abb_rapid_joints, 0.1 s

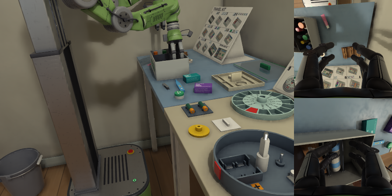R joints -32 -5 46 58 111 140 -111, 441 -43 864, -2 -30 -95, -7 -95 30, 30, tips 18 -23 147, 18 23 147, -18 23 147, -18 -23 146. L joints 15 -30 88 56 62 -150 -47, 440 291 995, 0 -1 -100, 8 100 -1, 45, tips 19 30 147, 18 -30 146, -18 -31 146, -18 31 147. Torso joints 777. Base. Camera 167 -1030 1147, 10 91 -41, 98 -16 -11
T_ROB_R: MoveAbsJ [-32.1,-4.8,45.6,58.4,111.3,139.7,-110.9], vmax, fine, tool0;
T_ROB_R: g_MoveTo 29.9;
T_ROB_R: Set_thumb [18.5,-23.0,146.5];
T_ROB_R: Set_index [18.4,22.8,146.9];
T_ROB_R: Set_middle [-18.4,23.1,146.7];
T_ROB_R: Set_ring [-18.4,-22.9,146.2];
T_ROB_L: MoveAbsJ [14.7,-30.4,88.0,55.8,62.3,-150.2,-47.4], vmax, fine, tool0;
T_ROB_L: g_MoveTo 44.7;
T_ROB_L: Set_thumb [18.9,30.5,146.6];
T_ROB_L: Set_index [18.4,-30.2,146.5];
T_ROB_L: Set_middle [-18.4,-31.0,146.3];
T_ROB_L: Set_ring [-18.4,31.0,146.9];
Set_torso [776.8];
Set_base [0.0,0.0,0.0];

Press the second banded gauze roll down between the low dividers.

T_ROB_R: MoveAbsJ [-32.2,-4.8,45.4,58.2,111.3,139.7,-110.9], vmax, fine, tool0;
T_ROB_R: g_MoveTo 33.0;
T_ROB_R: Set_thumb [18.1,-25.8,147.4];
T_ROB_R: Set_index [18.4,23.4,146.5];
T_ROB_R: Set_middle [-18.4,23.4,146.4];
T_ROB_R: Set_ring [-18.4,-23.6,146.3];
T_ROB_L: g_MoveTo 44.6;
T_ROB_L: Set_thumb [18.9,30.6,146.6];
T_ROB_L: Set_index [18.4,-30.4,146.5];
T_ROB_L: Set_middle [-18.4,-31.2,146.3];
T_ROB_L: Set_ring [-18.4,31.0,147.0];
